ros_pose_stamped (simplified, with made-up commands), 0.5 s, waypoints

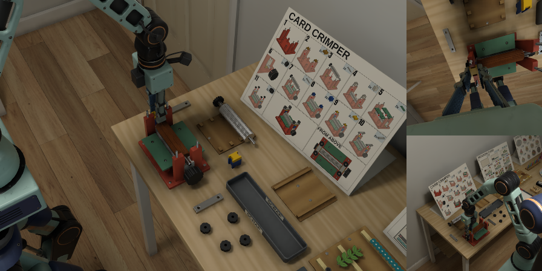R 449 16 112, 1 1 -100, -3 -100 -1, 20. Base. Camera 63 -766 1104, 35 51 -78, 83 -56 1
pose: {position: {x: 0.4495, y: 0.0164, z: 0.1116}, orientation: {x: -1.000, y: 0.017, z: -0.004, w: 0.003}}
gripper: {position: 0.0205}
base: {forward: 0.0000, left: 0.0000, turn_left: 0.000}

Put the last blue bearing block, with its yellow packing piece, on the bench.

pose: {position: {x: 0.4533, y: 0.0173, z: 0.1836}, orientation: {x: -1.000, y: 0.016, z: -0.004, w: 0.002}}
gripper: {position: 0.0000}
base: {forward: 0.0001, left: -0.0001, turn_left: 0.000}
